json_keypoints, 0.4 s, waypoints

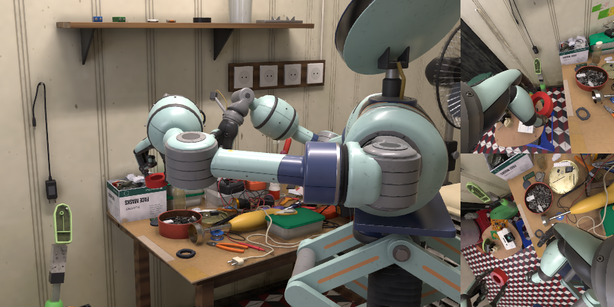R 531 -291 284, 27 90 -33, 13 -37 -92, 44, tips 15 7 124, 15 87 126, 6 44 74, -10 40 66. L 610 -116 267, -8 -14 -99, -95 31 3, 35, tips 14 -13 125, 15 -82 125, 6 -45 63, -10 -43 56. Camera 104 1147 651, 23 -94 -23, -97 -24 0
{"right": {"points": [498.8, -399.3, 323.0, 526.9, -278.7, 312.9, 535.4, -302.6, 254.2], "thumb": [15.1, 6.6, 124.1], "index": [15.1, 87.3, 125.6], "middle": [6.1, 43.8, 74.5], "ring": [-10.1, 40.2, 66.0]}, "left": {"points": [619.2, -99.4, 385.4, 583.5, -107.4, 267.8, 636.2, -124.5, 266.1], "thumb": [14.4, -12.9, 124.6], "index": [15.4, -81.7, 125.4], "middle": [6.0, -45.0, 63.0], "ring": [-9.9, -42.7, 55.7]}}

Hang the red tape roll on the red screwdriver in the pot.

{"right": {"points": [492.3, -376.3, 305.5, 543.1, -263.2, 312.1, 540.6, -276.3, 250.0], "thumb": [15.1, 6.7, 124.1], "middle": [6.1, 43.1, 74.1], "ring": [-10.2, 40.3, 65.3]}, "left": {"points": [592.5, -170.8, 398.2, 564.2, -181.3, 280.3, 602.4, -193.7, 279.1], "thumb": [15.1, -30.9, 122.5], "index": [17.2, -63.7, 122.7], "ring": [-9.9, -42.3, 56.3]}}
